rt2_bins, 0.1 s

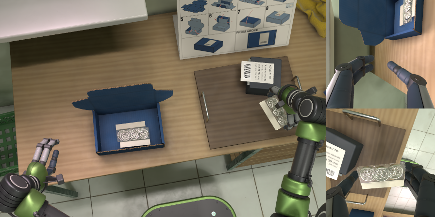R 449 -335 143, 0 -1 -100, -96 -30 0, 101, tips 0 -58 146, 12 60 146, -12 60 146. L 436 393 201, 76 -34 -55, -55 8 -83, 30, tips 0 24 146, 12 -23 147, -12 -23 147. Base. Camera 184 95 1354, 27 -4 -96, -17 -98 0

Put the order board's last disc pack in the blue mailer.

0 128 147 129 128 127 140 81 128 128 128 128 128 128 128 128 128 128 128 128 128 128 128 193 128 128 128 128 128 128 128 128 128 128 128 128
